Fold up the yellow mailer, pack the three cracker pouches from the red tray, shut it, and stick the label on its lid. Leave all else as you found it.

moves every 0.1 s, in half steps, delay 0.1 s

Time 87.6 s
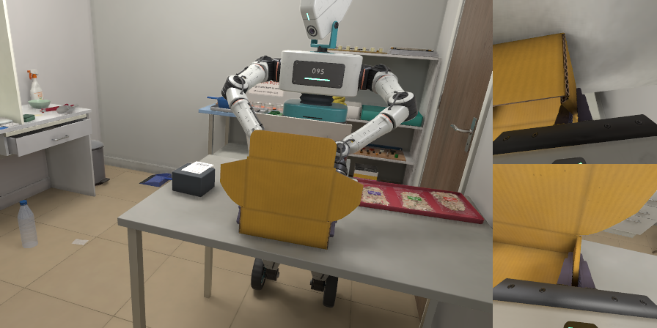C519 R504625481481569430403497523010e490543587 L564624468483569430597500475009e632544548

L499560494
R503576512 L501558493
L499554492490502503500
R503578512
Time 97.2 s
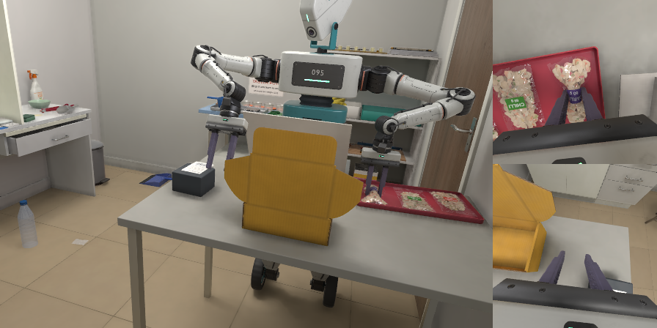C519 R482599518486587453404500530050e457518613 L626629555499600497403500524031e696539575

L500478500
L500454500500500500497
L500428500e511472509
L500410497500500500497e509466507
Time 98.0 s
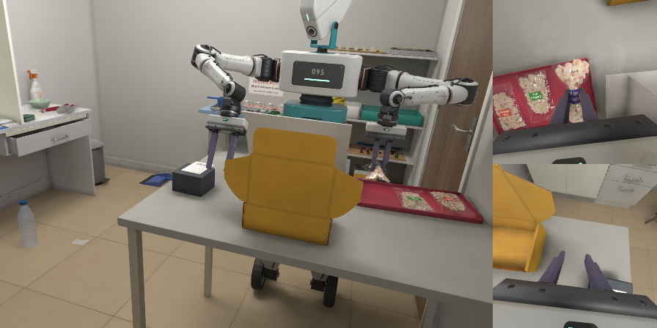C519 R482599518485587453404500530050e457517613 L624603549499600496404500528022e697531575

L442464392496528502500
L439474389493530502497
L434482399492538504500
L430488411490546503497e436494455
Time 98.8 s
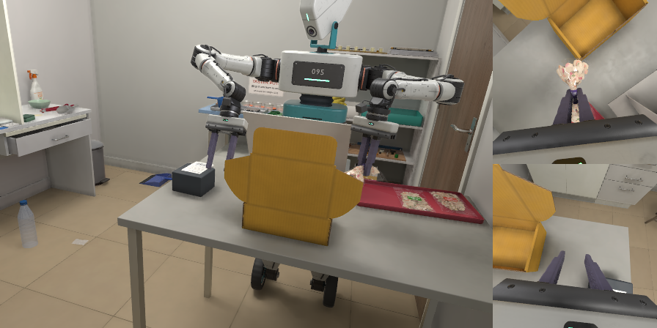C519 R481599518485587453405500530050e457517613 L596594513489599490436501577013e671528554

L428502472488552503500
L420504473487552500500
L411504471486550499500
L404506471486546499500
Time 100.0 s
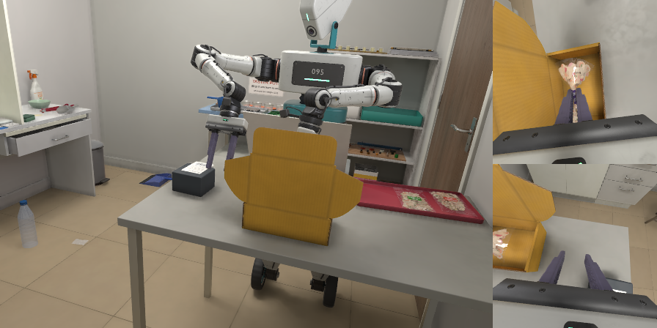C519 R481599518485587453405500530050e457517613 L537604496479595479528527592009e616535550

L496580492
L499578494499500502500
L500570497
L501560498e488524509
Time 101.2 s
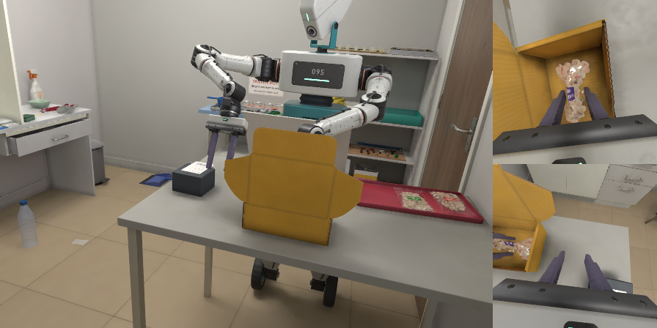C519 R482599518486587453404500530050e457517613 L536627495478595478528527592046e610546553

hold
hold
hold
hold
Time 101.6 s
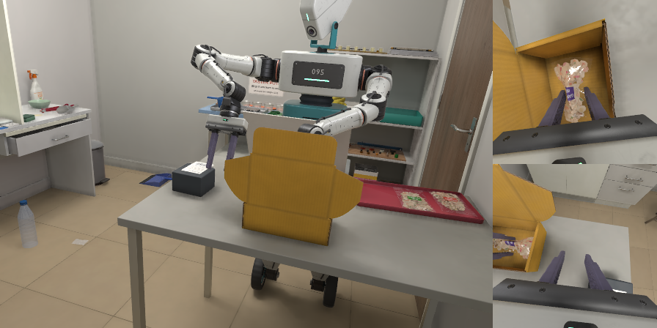C519 R481599518486587453404500530050e457517613 L537627495478595478528527592046e610546553

hold
hold
L500480500
L502460501
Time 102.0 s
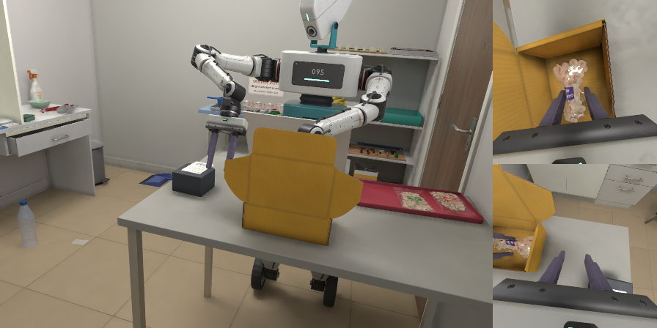C519 R481599518486587453404500530050e457517613 L537625495479595478528527592046e610546553

L504436501
L508422503500500500503
L509414505500498500500
L515418507502496501510e529452485
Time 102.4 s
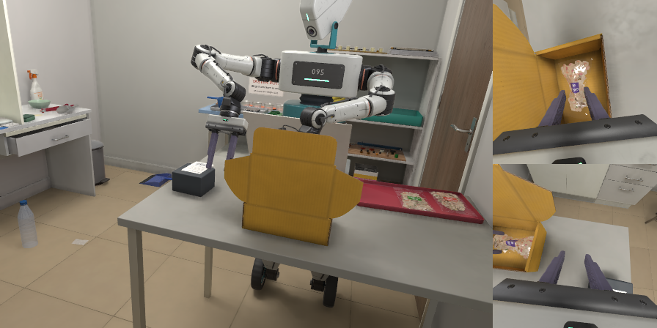C519 R482599518486587453404500530050e457517613 L538609496478595478527528592046e616538550

L543436513506486502500
L575456520510474503510
L594474522515466504500
L602488526516462505510
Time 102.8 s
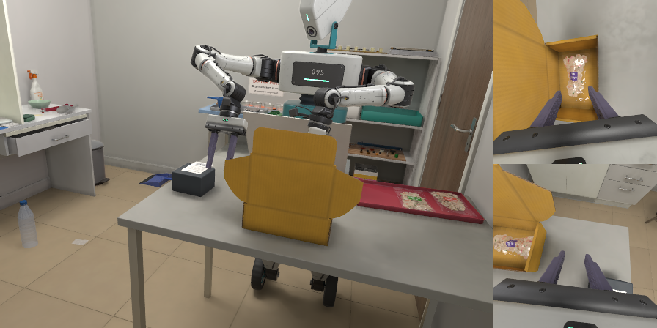C519 R482599518486587453404500530050e457518613 L552598499480596480510523597067e633532546

L603494527516460505500
L603494527516458505506
L602494528518456503500e587492515
L598496528516454502505
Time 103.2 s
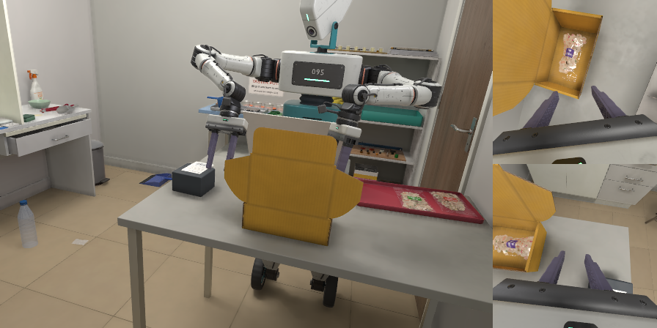C519 R482599518486587453404500530050e457517613 L574597505481597485479511597083e654531548

L589498529514450501500
L579500528513448500500
L570500527512448497500
L563500526511448496500
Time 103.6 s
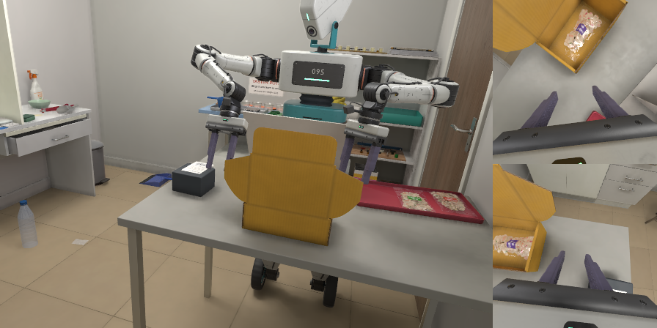C519 R482599518486587453404500530050e457517613 L590596510486598487448504585088e666530552

L565500530511448496500
L573504534511450496503e549490525
L585510543511452496500
L599514552508454496500
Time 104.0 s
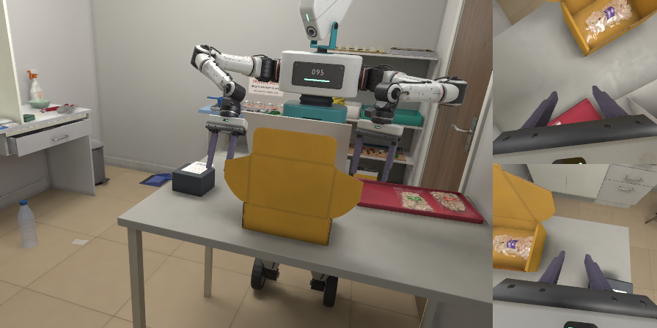C519 R481599518486587453404500530050e457518613 L608597519494599491417500555088e680529559

R500498500 L609520559507464498500
L609524562507474498500
L609526562505478496500
L609526562504480498500
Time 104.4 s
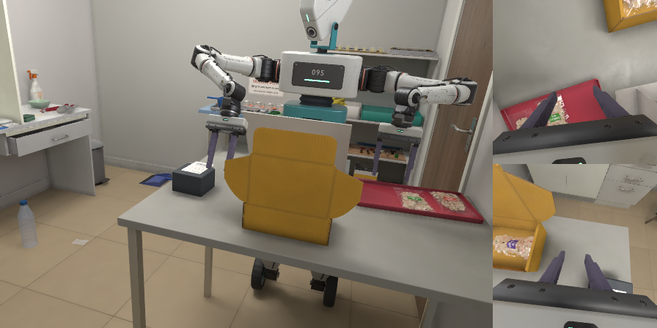C519 R482599518486587453404500530050e457518613 L632602532497600493406500535091e698531576

L608526563504482498500
L603526560504482498500
L584522548504484498500
L561514535504490498500
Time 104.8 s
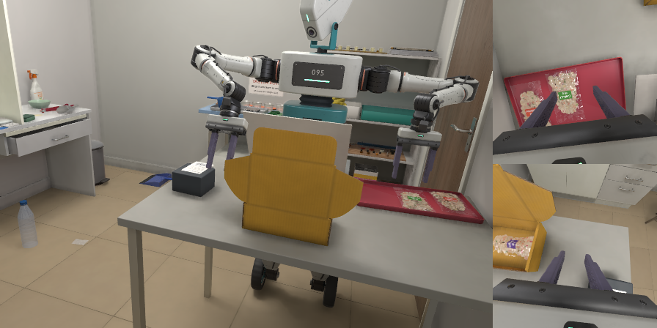C519 R482599518486587453404500530050e457518613 L652607543498600495403500523091e708530593

L532506517
L511502506501498498500
hold
hold
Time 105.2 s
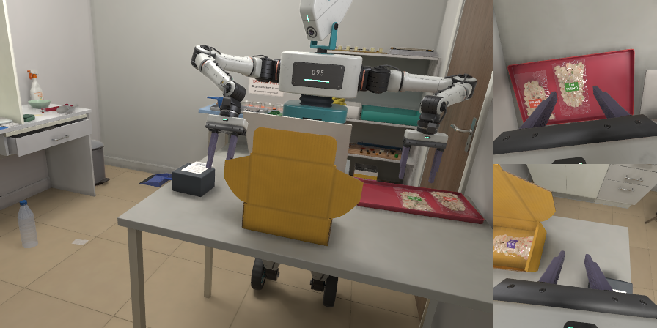C519 R481599518486587453404500530050e457518613 L658608546499600496402500519091e711529602

L503518500
L508540503
L512564504500502500500
L514576505
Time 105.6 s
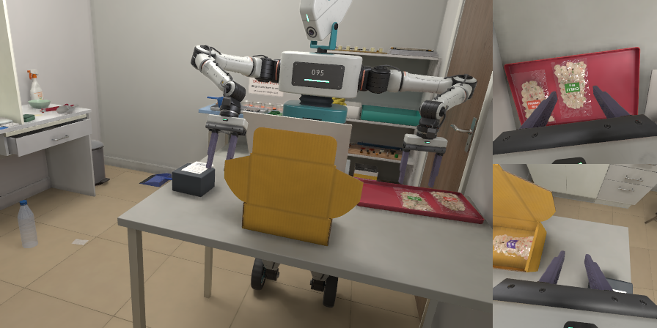C519 R481599518486587453404500530050e457518613 L659614547499600496402500519091e711529601

L510568503
L504550501500500500460
L502534501500500500460
L499524502500500500460
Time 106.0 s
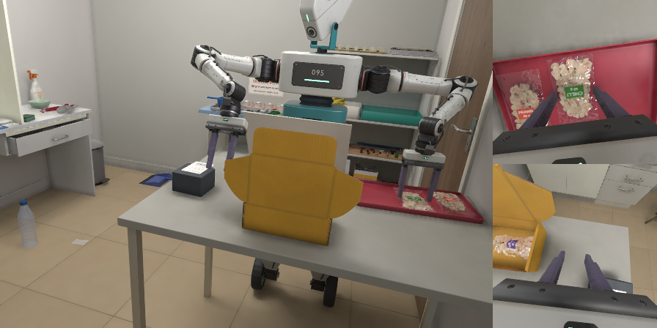C519 R481599518486587453404500530050e457518613 L661628548499600497402500520091e710531599

L500512500
L500504500500500500490
L500500500500500500490
L500498500500500500490
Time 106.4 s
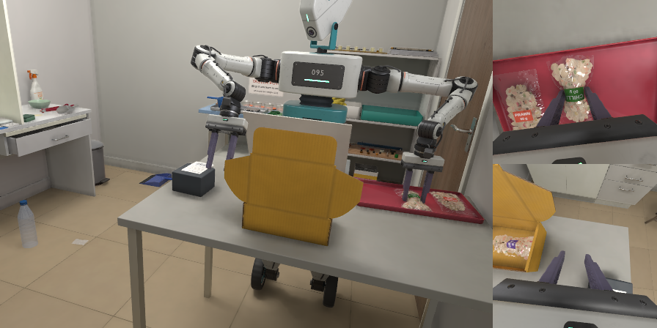C519 R481599518486587453404500530050e457518613 L661629547500600496402500520051e710531598

L501498498500500500490
L501500498500500500490
L500500500500500500490
L500500500500500500490
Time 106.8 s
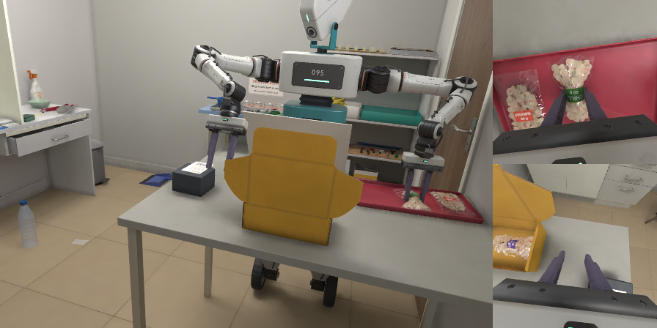C519 R481599518486587453404500530050e457518613 L661629547500600496402500520033e710531598

L500500500500500500490
L500500500500500500490
L500500500500500500494
hold
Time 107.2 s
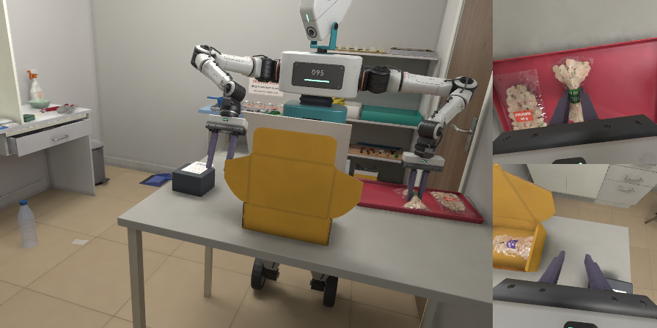C519 R481599518486587453404500530050e457518613 L661629547500600496402500520018e710531598

hold
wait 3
L500480500500500500497
L500456500500500500496
L500430500500500500508
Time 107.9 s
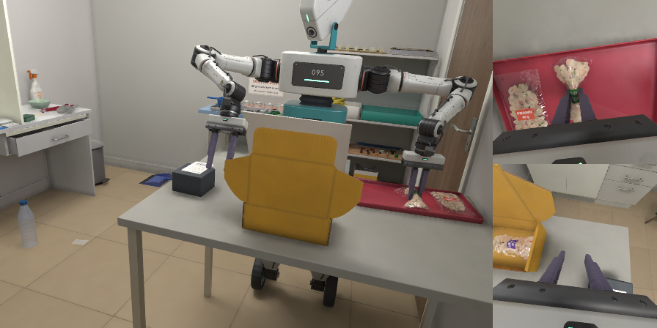C519 R482599518486587453404500530050e457518613 L661625547499600496402500520018e711530600

L497412500
L485406493500502500497
L469412484500506500500
L437432464499512502500
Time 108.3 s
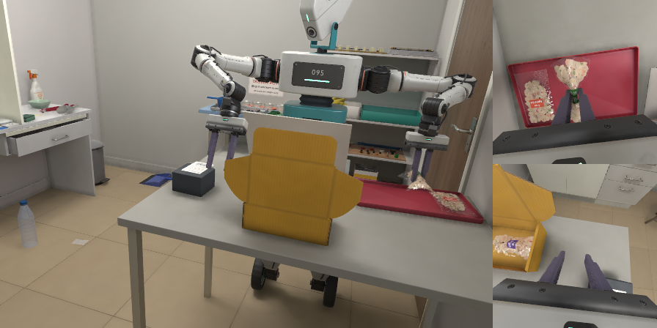C519 R482599518485587453405500530050e457518613 L658605546499600496402500522016e711529601

Re500502500 L408454446499516502508e461500404
L393472440497518500497
L388480436496518502500
L387486437496518502500
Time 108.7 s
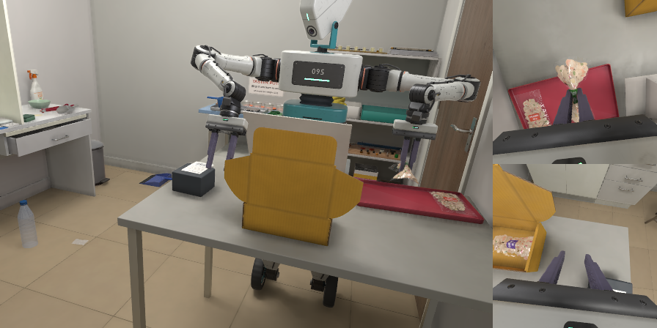C519 R481599518485587453405500530050e457518613 L636597533498600494406500534015e700529579

L387486437496520502500
L385486439495526504500
L387486440492534504500e417494431
L398490446489544504500
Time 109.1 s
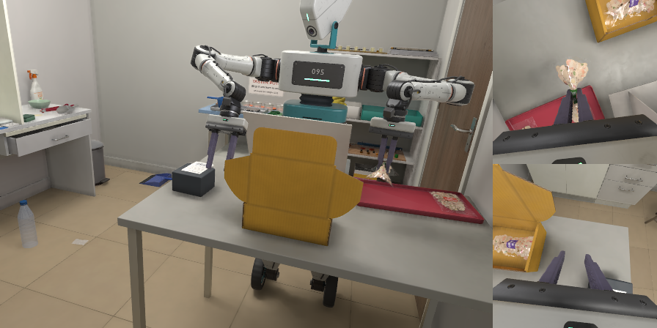C519 R481599518485587453405500530050e457518613 L614595522495600493413500549011e686530564

L410494453489550504500
L424496461491552505500
L433498469489552504500
L434500471489552504500
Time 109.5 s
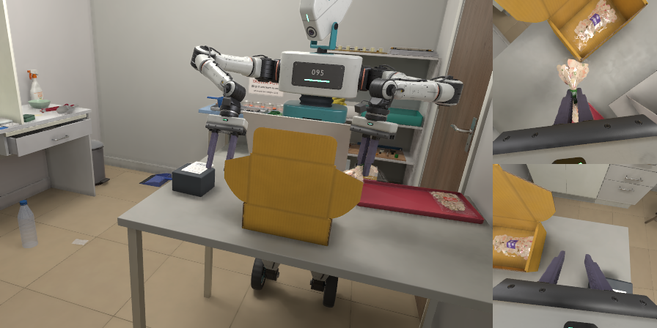C519 R481599518485587453405500530050e457518613 L595594512489599489437502578011e670529554

L431502472488552503500
L419504470486552502500e440498479
L409504470487552500500
L404504471487546497500
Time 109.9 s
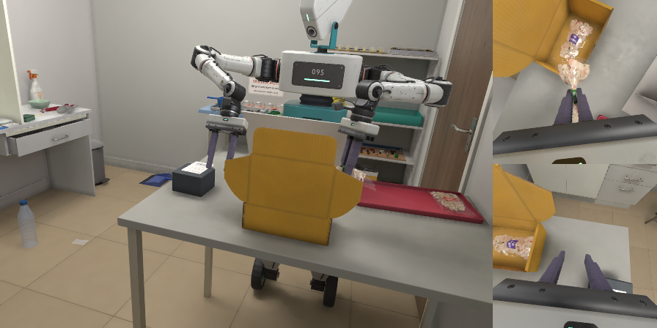C519 R482598518485587453404500530050e457518613 L576594505482597486477510597011e655530548

L400508473485542496497
L397508473485540496500
L395508472484538498500
L395510472482536497500
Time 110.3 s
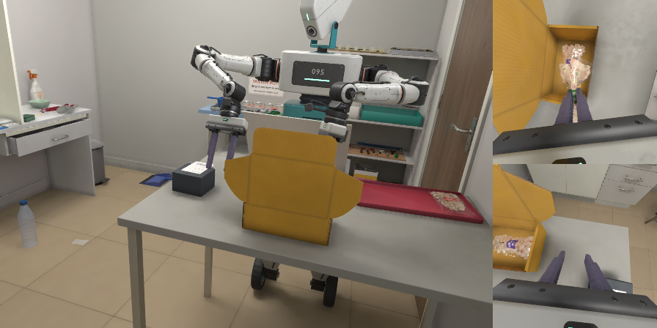C519 R481599518485587453405500530050e457518613 L553596499480596482508520598008e633531546

L402516472485534496500
L428538479490526497500
L457562484493516499500
L481576488494506501500e471530511
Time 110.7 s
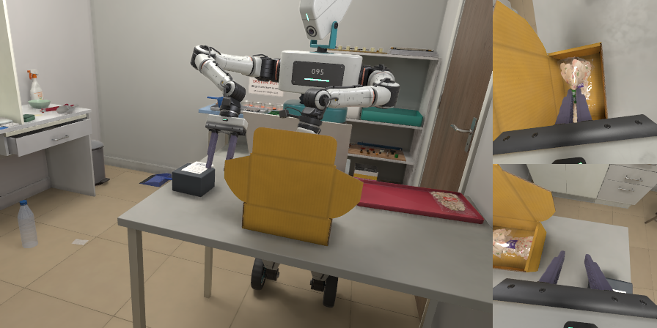C519 R481599518485587453405500530050e457518613 L537604495479595479528526592008e614536550

L493578492
L498570496
L500562497500500500500
L501544498
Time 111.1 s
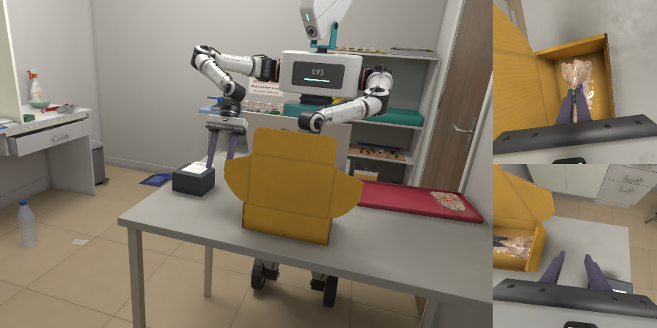C519 R481599518485587453405500530050e457518613 L536620494479595478528527592008e610543553

L501528498500500500538
hold
hold
hold
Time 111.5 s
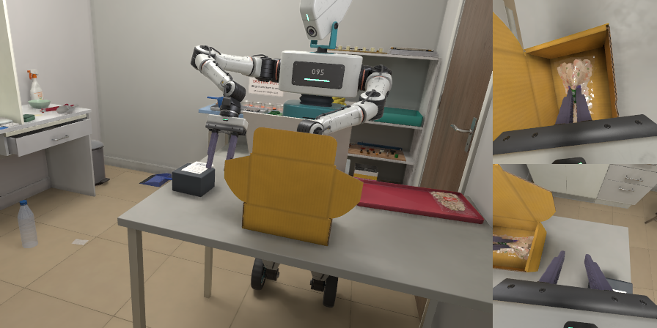C519 R481599518485587453404500530050e457518613 L536624494478595478528527592008e609545554

hold
hold
hold
hold
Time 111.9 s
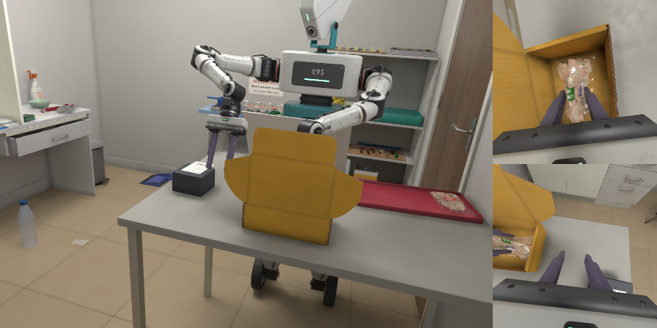C519 R481599518485587453404500530050e457518613 L536623494479595478528527592046e609545553

hold
hold
hold
hold
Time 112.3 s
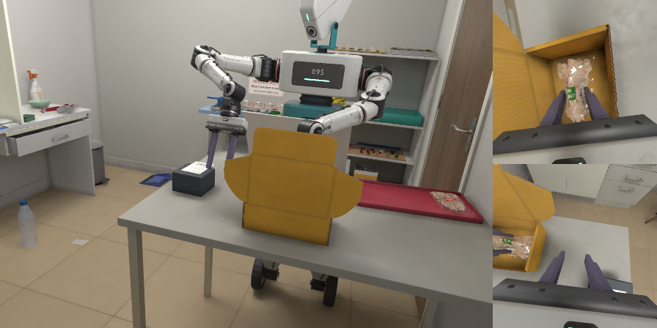C519 R481599518485587453404500530050e457518613 L536623494479595478528527592046e609545553

L500498500
L502482501
L503462502
L505438504
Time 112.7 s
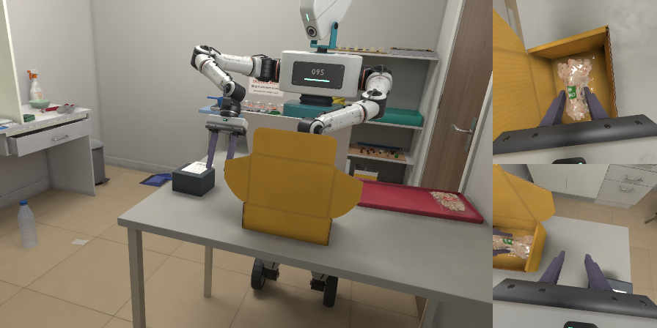C519 R481599518486587453404500530050e457518613 L536619494479595478528527592046e611543552

L508422503500500500505
L515420507502496501500
L530426510504490501513e545458484
L558448517509480502500e571468484
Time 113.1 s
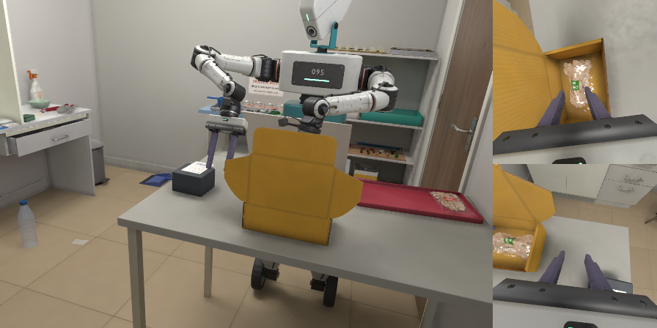C519 R481599518486587453404500530050e457518613 L539605495478595478526527593058e616537550

L583470524512470504511e595482485
L597486525514464505500e601494490
L600492527515462504508e600496499
L601494530516462505500e599496506
